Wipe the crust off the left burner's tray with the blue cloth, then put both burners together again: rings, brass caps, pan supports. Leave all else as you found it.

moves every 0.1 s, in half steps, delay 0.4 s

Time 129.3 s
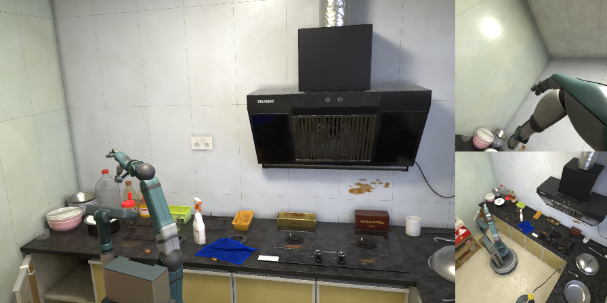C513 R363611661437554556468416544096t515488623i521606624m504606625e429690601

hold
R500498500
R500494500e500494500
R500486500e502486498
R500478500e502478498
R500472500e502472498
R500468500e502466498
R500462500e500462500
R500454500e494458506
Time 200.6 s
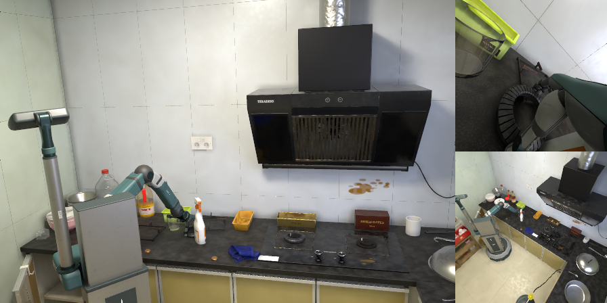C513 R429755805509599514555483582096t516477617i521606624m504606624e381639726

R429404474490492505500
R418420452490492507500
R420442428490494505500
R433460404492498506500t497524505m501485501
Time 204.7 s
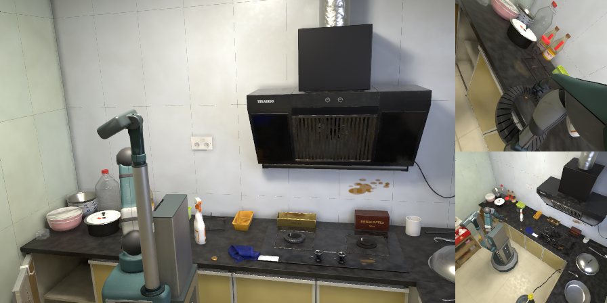C513 R368727715500600500479500598096t517478619i521606624m504606626e386598647

B465497557
B468497552
B472498543
B477498536
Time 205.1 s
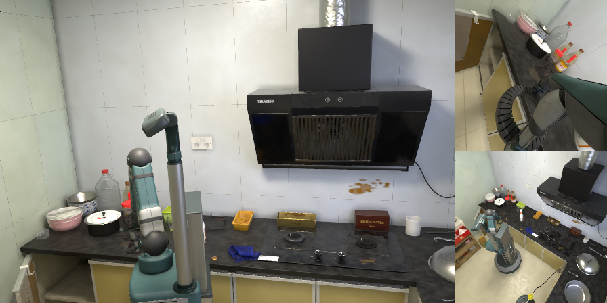C513 R366727704500600500458500591096t517478619i521606624m504606626e398598641

B482498530
R498500500 B486499523
R500498502 B490499515
R502498502 B495499508
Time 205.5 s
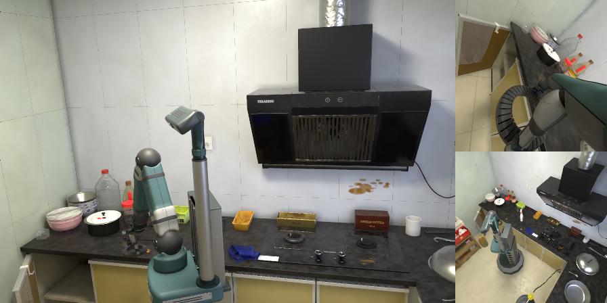C513 R366727696500600500445500583096t516478619i521606624m505606626e408598638

Rt495518504i499471505 B495499498
B487499483
B474500463
R506498502 B463501443
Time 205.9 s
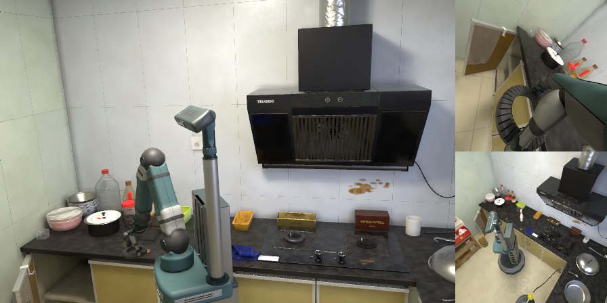C513 R367727693500600500440500580096t516478619i521606624m505606626e413598638

R504498502 B457502431
B458502430
B462502436
B471502449
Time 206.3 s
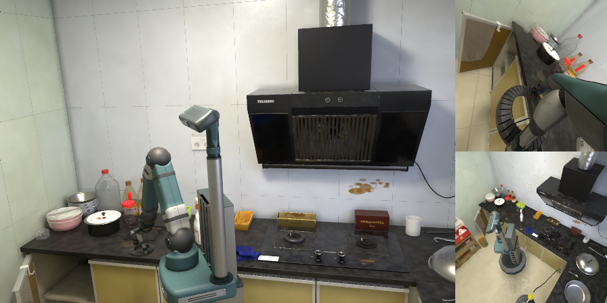C513 R378727700500600500445500583096t515478619i522606624m505606626e419598641

B483501467
hold
R494500498t498518504i498470505m500483501 B499501497
B498501500
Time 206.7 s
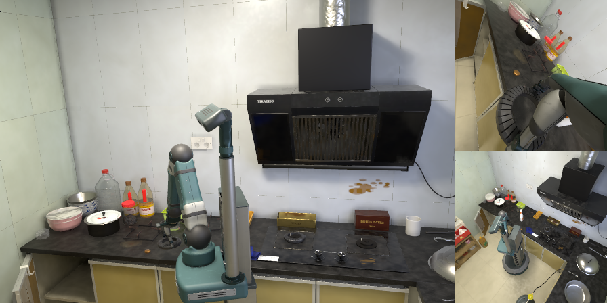C513 R410727715500600500460500591096t515478618i522606624m505606626e440598650

B497501498
B496501496
R500498500 B495501493
B493501491
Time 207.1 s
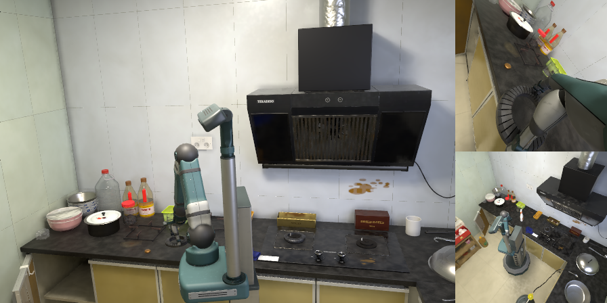C513 R416727718500600500464500593096t515478618i521606624m505606626e446598652

B493501490
B492501489
B492501488
B491501487
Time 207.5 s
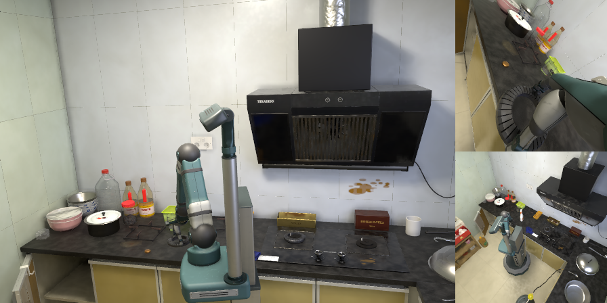C513 R420727719500600500465500594096t515478618i521606624m504606626e448598653

B490501487
B490501486
B490501486
B489501485
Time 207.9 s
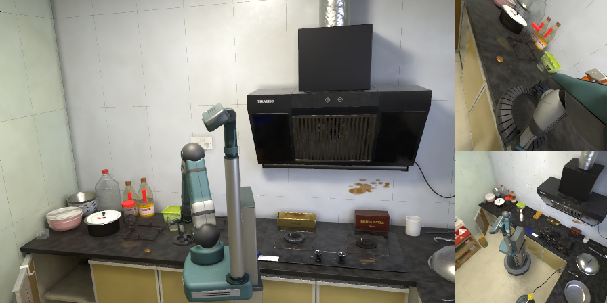C513 R427727721500600500468500595096t515478618i521606624m504606626e453598654

B489501485
B489501485
B489501486
B489501486
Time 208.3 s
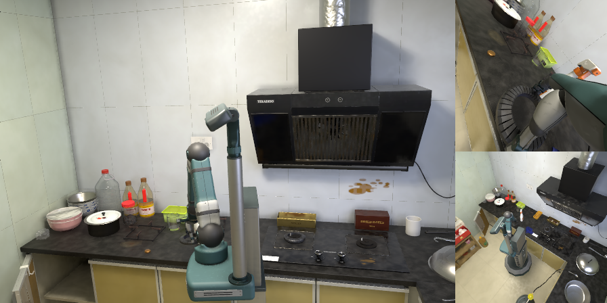C513 R435727723500600500473500596096t515478618i521606624m504606626e458598655

B490501486
B490501486
B490501487
B491501488
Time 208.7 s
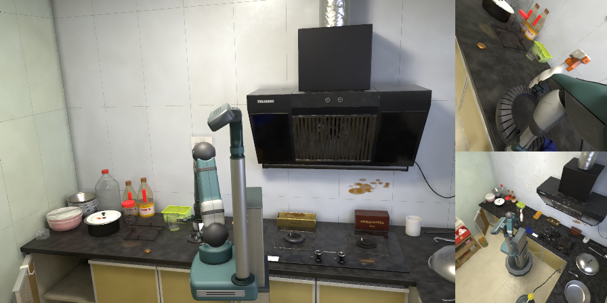C513 R445727725500600500477500597096t515478618i521606624m504606626e465598655

B492501488
B493501489
B493501491
B494501492
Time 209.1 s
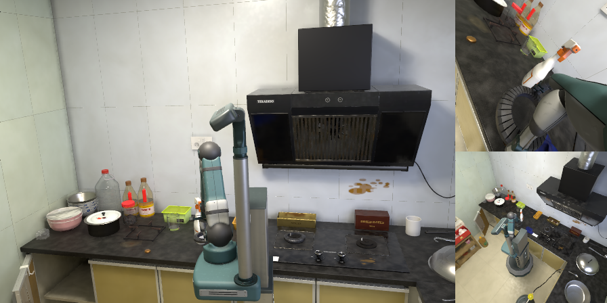C513 R454727726500600500481500598096t515478618i521606624m504606626e470598656

B495501493
B496501494
B497501495
B498501497
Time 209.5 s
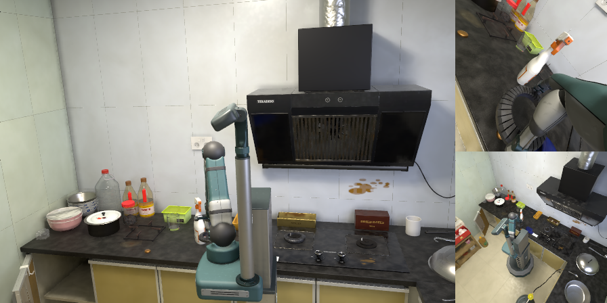C513 R460727727500600500484500599096t515478618i521606624m504606626e475598656

hold
hold
Rt499518504i499469505 B500501498
hold
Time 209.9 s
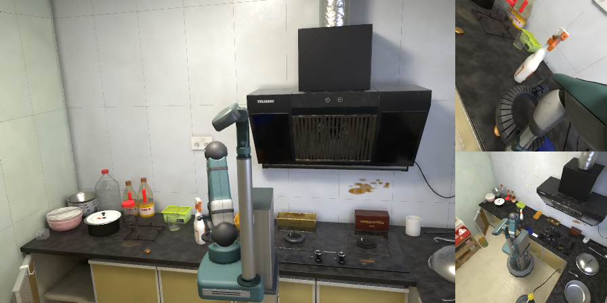C513 R463727727500600500486500599096t515478618i521606624m504606626e477598656

B499501497
B498501497
B498501497
B498501498
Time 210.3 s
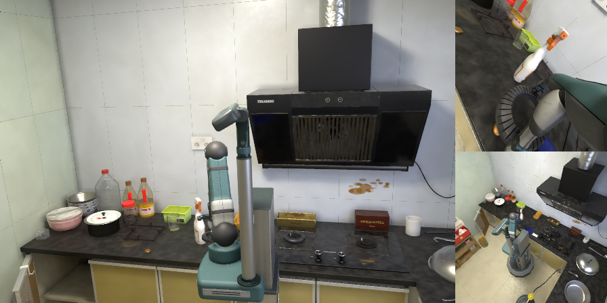C513 R464727727500600500486500599096t516478618i521606624m504606626e478598656

B497501497
B497501496
B497501497
B496501496
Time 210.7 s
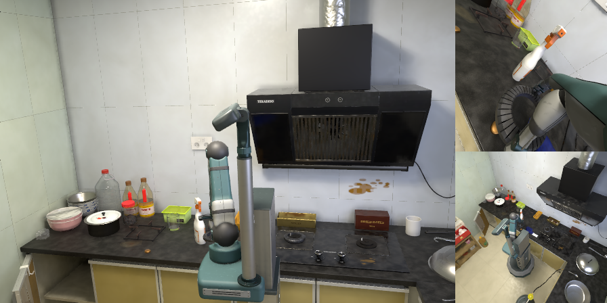C513 R465727727500600500487500599096t516478618i521606624m504606626e479598656

Rt496518504 B496501495
B496501494
B495501492
B494501491
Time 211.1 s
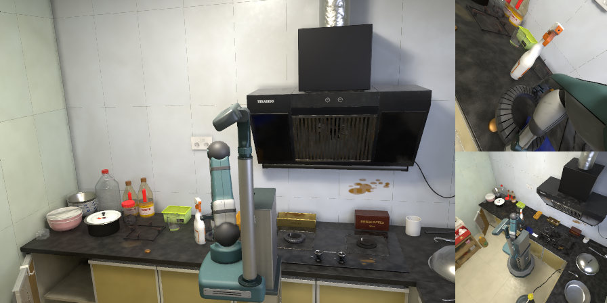C513 R468727727500600500488500599096t516478618i521606624m504606626e480598656

B493501491
B492501492
B492501492
B492501492
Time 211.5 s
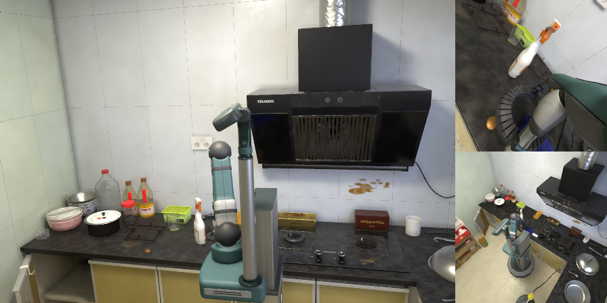C513 R470727728500600500490500599096t516478618i521606624m504606626e482598656

B493501491
B493501491
B493501491
B493501491
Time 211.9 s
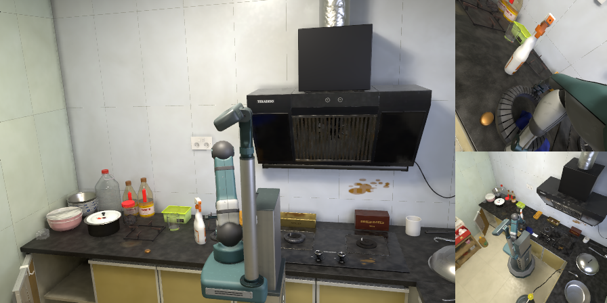C513 R475727728500600500492500600096t516478618i521606624m504606626e485598656

B494501492
B494501492
B494500492
B495500492
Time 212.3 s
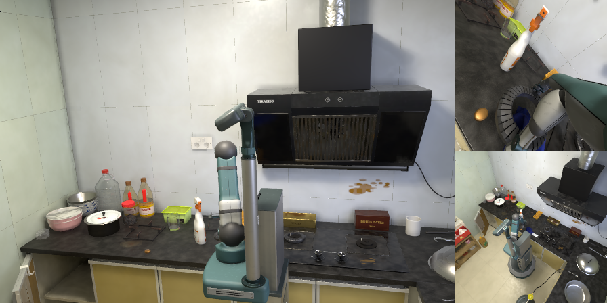C513 R480727728500600500494500600096t516478618i521606624m504606626e488598656

B495500492
B496500492
B496500493
B497500494
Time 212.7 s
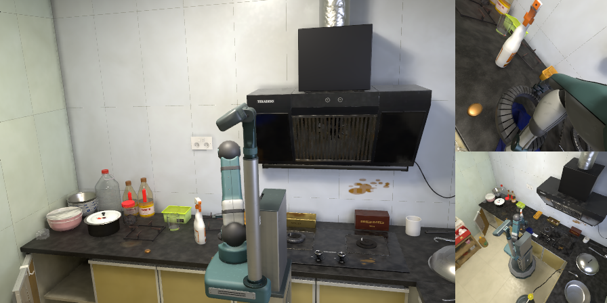C513 R486727728500600500497500600096t516478618i521606624m504606626e492598656

B498500498
B499500497
B498500496
B498500495
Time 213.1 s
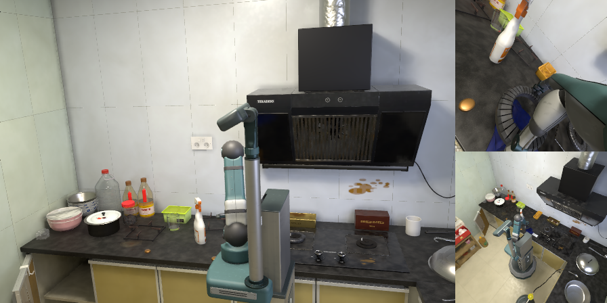C513 R492727727500600500500500600096t516478618i521606624m504606626e495598655

B498500495
B497500495
B497500495
B497500496
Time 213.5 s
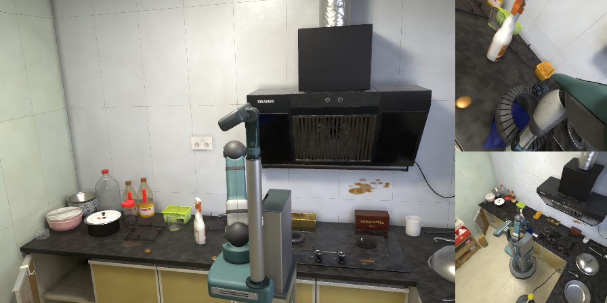C513 R494727727500600500501500600096t516478618i521606624m504606626e497598655

B498500496
B498500497
B498500497
hold
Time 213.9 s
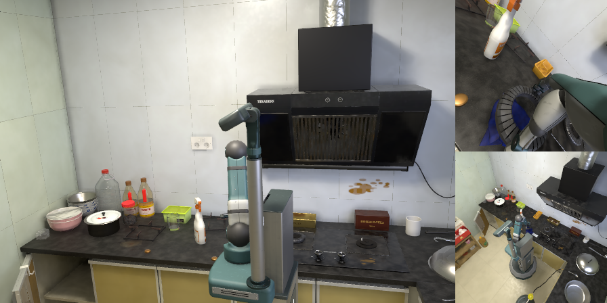C513 R497727727500600500502500600096t516478618i521606624m504606626e499598655

B499500498
hold
hold
B496500495
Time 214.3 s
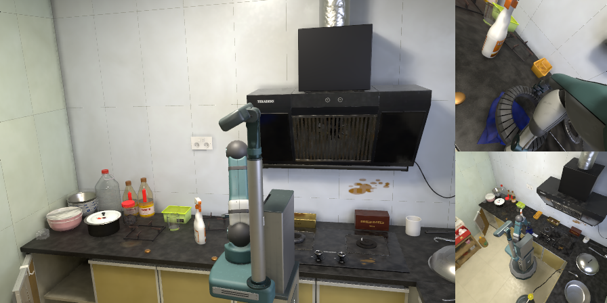C513 R499727727500600500503500600096t516478618i521606624m504606626e500598655

B488501483
B478501469
R504498500 B468501459
R502498500 B460502450
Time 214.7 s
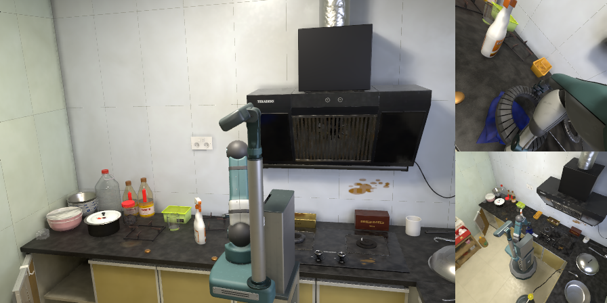C513 R499727727500600500503500600096t516478618i521606624m504606626e501598655

B454502439
B451503433
B449503429
R502498498 B449503429
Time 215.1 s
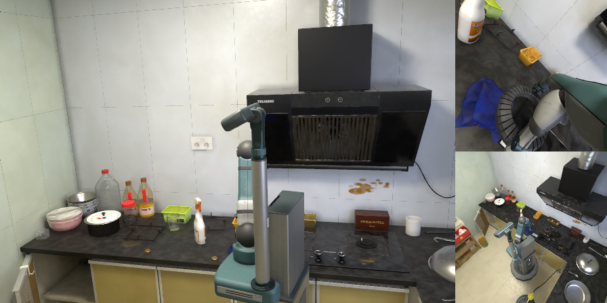C513 R521727724500600500515500599096t516478618i521606624m504606626e512598652

B452503433
B458502440
R498500500 B466502451
R496500502 B474501463
